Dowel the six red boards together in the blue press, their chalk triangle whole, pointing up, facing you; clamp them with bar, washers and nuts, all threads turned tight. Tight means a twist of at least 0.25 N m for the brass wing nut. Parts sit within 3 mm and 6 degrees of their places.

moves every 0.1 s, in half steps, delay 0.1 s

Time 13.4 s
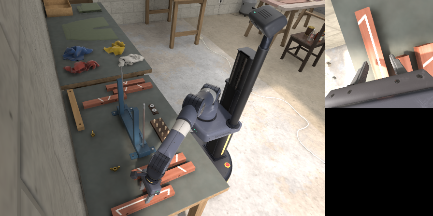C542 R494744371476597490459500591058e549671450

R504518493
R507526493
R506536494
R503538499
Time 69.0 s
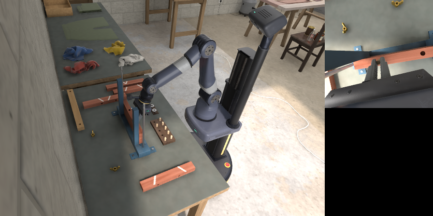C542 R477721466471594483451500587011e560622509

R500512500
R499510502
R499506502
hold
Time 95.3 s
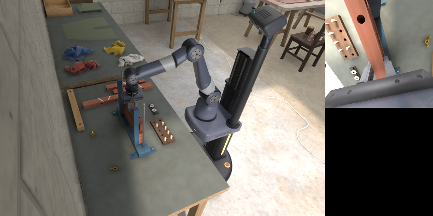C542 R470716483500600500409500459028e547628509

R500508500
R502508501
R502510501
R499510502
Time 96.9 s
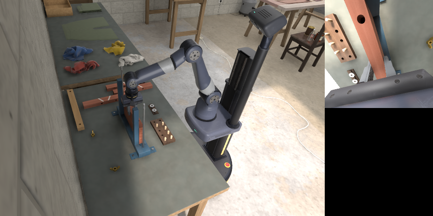C542 R470721483500600500409500459028e545629508

R500500500500500500510
R499500502500500500508
hold
R502498501
R502496501
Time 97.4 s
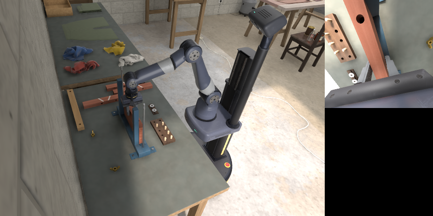C542 R470721483500600500409500459036e544629508

R502490501
R502478501
R502460501
R504448501499504502500
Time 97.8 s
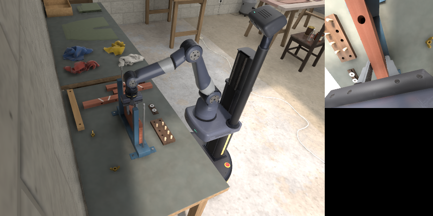C542 R470718483500600500409500459036e546628509

R513444502498510503500
R532456502494526506500
R562488500490552508500
R587520499486570510500
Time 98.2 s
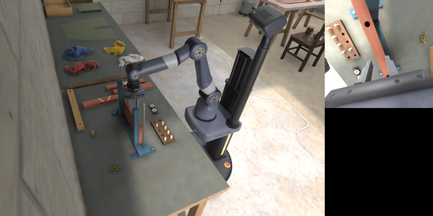C542 R474708483497600497404496473036e556623512

R600546501483580511500
R600564501482580510500
R598576500481580507500
R597582501481578507500
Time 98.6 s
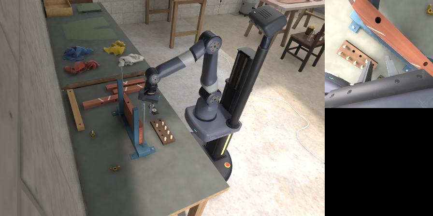C542 R495719482485598490406489532036e574618517

R590582504478574507500
R580576505477568506500
R570566505476560504500
R554556505479546503500
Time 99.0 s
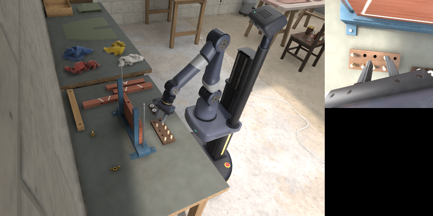C542 R514736483474596486436494577036e580617518

R534548503487528501500
R515540503493512500500
R504532501
R502524501500502500500
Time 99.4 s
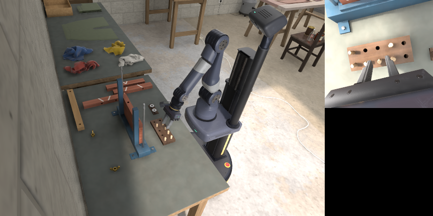C542 R520746484470594483452500587036e574618515

R500516500
R500510500
R499504502
hold
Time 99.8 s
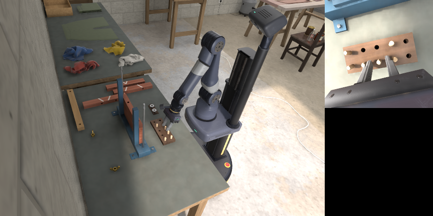C542 R520750484470594484452500588036e571619513

hold
hold
R500500500500500500464
hold
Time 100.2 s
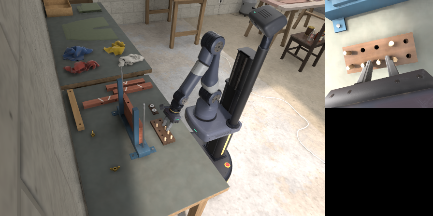C542 R520750484470594484452500588033e571619513

hold
hold
hold
hold
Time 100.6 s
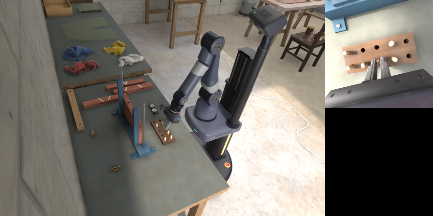C542 R520750484470594484452500588011e571619513

R500496500
R500492500
R499488502
R501478503
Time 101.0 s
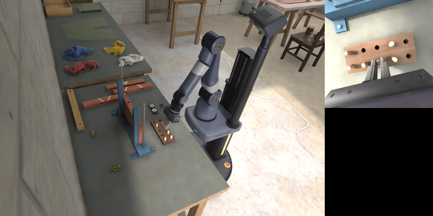C542 R520748484470594484452500588011e573618514

R496464499
R486450493
R470440483
R451428473
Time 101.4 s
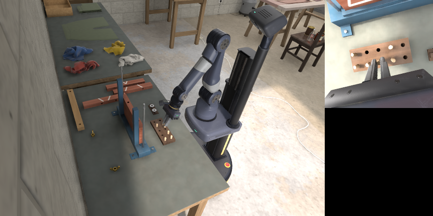C542 R517738482470594483452500588011e581617519

R436420466
R426414459
R421408456499500502500
R421410456
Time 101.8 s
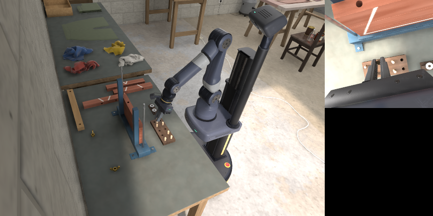C542 R501719473470594483452500588011e581617518

R419416456
R419430456499498502500
R427450462
R443476470500500500500
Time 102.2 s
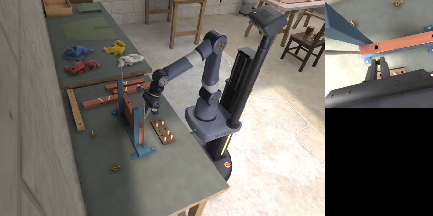C542 R485704464470594483451500587011e572618513

R461498479501500498500
R482510491
R497510498
hold
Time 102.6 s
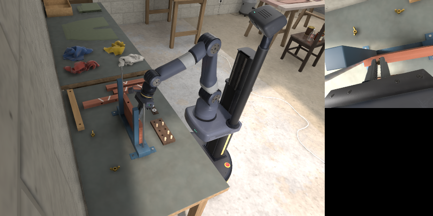C542 R480705461470594483451500587011e567620510

hold
R501500503
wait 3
R500502500
R500506500
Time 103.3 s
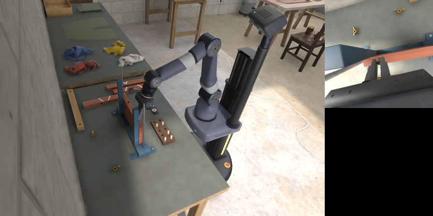C542 R479706461470594483451500587011e566620510

R499508502
R499508502
R501510503
R502512501
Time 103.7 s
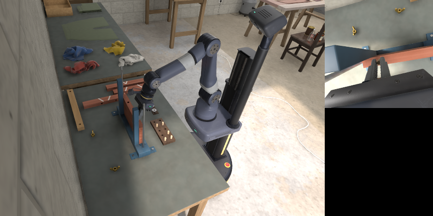C542 R479708461470594483451500587011e566620510

R500510500
R500510500
R501510503
R499510502
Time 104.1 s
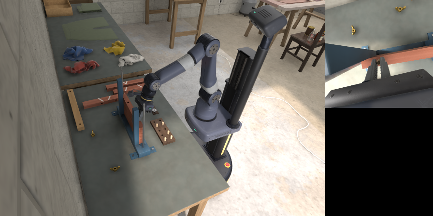C542 R479711461470594483451500587011e565621509

R500510500
R500508500
R499506502
hold
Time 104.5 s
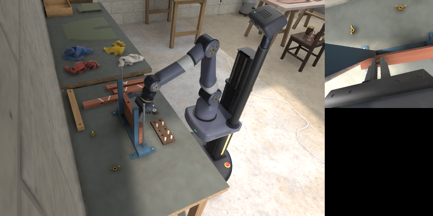C542 R479712461470594483451500587011e564621509

hold
R500500500
hold
hold
hold
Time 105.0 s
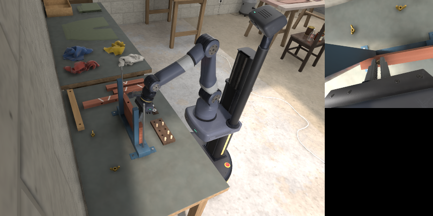C542 R479712460470594483451500587011e564621509

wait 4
R500500500500500500517
hold
hold
R501498503
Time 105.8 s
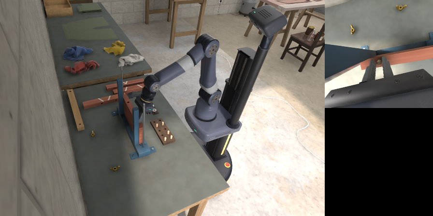C542 R479712460470594483451500587027e564621509

hold
R501494503
R501486503
R501468503
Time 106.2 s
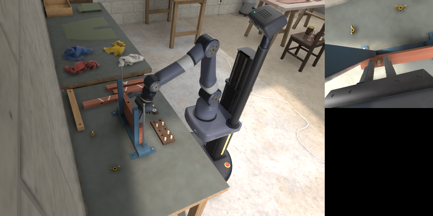C542 R479711461470594483451500587028e565621509

R505456503
R526480522497502501500
R550518545496506502500
R562554559499508502500
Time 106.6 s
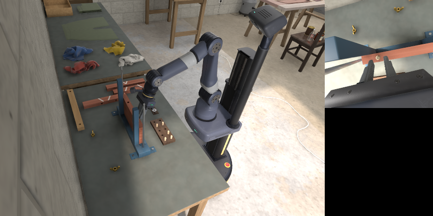C542 R485708465469594483453501588028e571619513

R562576562500508500500
R561592564501508498500
R557594563502508497500
R554590559501508498500
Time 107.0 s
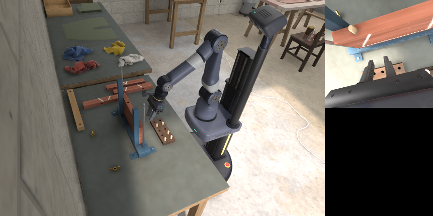C542 R497726479469594485458501591028e575618517

R550586554501508498500
R539578542500506500500
R525566528502504501500
R515550514
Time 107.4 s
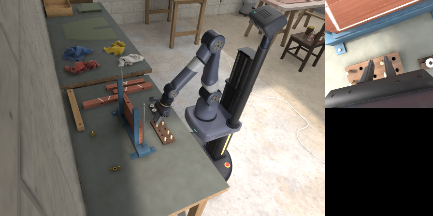C542 R506743488468594487463500593028e570619515

R507536504
R502524501
R499512502
R499504502
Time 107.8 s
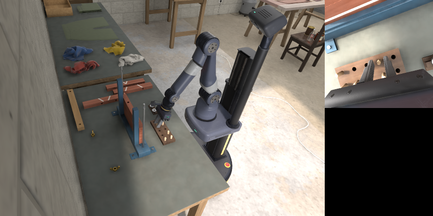C542 R507749489468594488463500593028e565620513

hold
hold
R500500500498500499472
hold
R502500501500500500500
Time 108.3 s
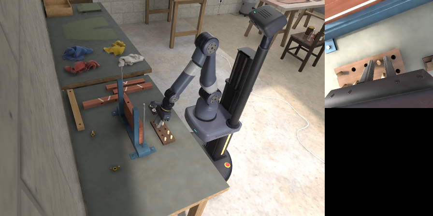C542 R506750489469594487463500593020e564620513

hold
hold
R500498500
hold
R500496500
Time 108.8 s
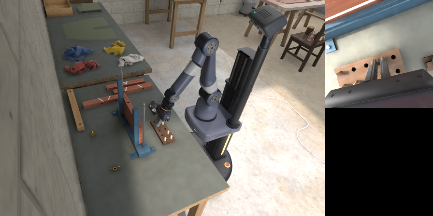C542 R507750489468594487463500593010e564620513

R500490500
R500480500
R499468502
R490454505500502500500
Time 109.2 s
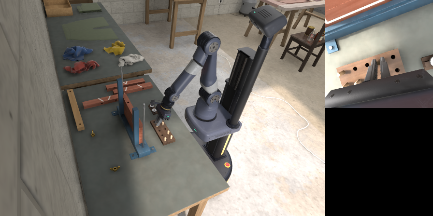C542 R506745489468594487463500593010e568619514

R476440508501504498500
R456430512501508498500
R440420516503510499500
R428412522502510501500
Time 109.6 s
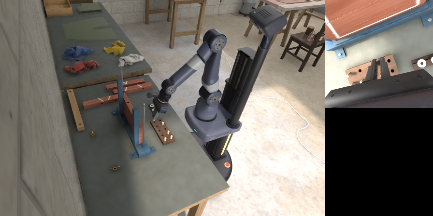C542 R498731491468594489467500595010e575617518

R420406524502512501500
R414406525502512501500
R410412525501512503500
R409428522499512502500
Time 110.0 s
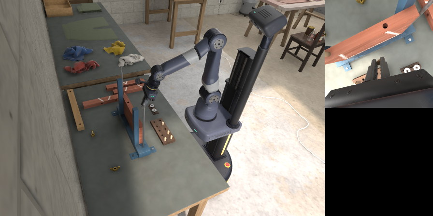C542 R479711496467594493476499597010e573618519

R413446517499510502500
R426474511499508502500
R443494506499506502500
R469508504
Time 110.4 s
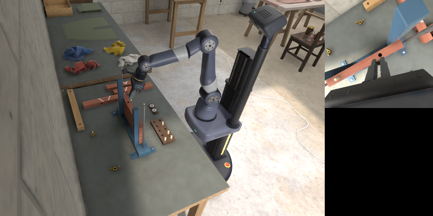C542 R463704498466594494482500598010e562620518

R490510501
R500508500500500500500
hold
hold
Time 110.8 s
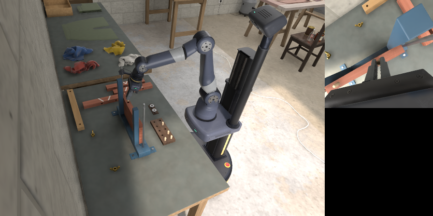C542 R462706498466594494482500598010e560621518

hold
R502500501
R502504501
R500506500
R500510500
R500510500
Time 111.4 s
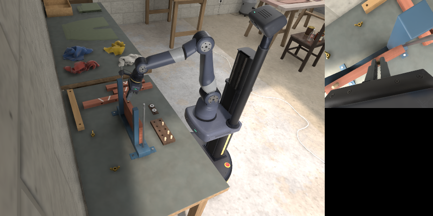C542 R462707498466594494482500598010e560621517

R502510501
R502510501
R502512501
R500512500
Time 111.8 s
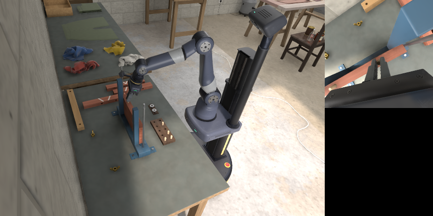C542 R462710498466594494482500598010e559622517

R500510500
R500510500
R502510501
R500506500
